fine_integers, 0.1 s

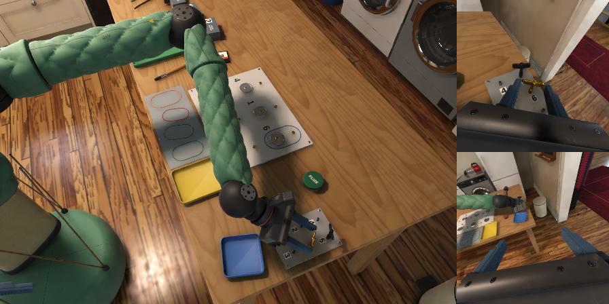R 624 -37 282, 59 62 -51, 72 -69 0, 110. L 922 420 47, 80 22 -55, 26 -97 -1, 48. Camera 952 98 838, -35 45 -82, 84 55 -5
62371,-3720,28219,-22443,-9578,-12685,11000,92217,42048,4695,-26376,-3412,-14108,4780

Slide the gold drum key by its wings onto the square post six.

62334,-3738,28236,-22428,-9573,-12704,11000,91316,41845,6809,-26373,-3415,-14115,4780
